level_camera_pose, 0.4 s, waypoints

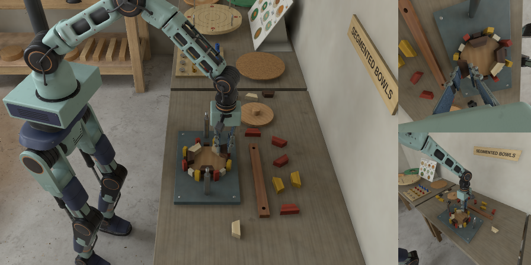R 81 940 914, 0 100 0, -100 0 1, 23. Base. Camera 1042, 0 69 72, 100 0 0
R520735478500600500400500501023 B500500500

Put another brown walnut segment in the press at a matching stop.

R520737478500600500400500501012
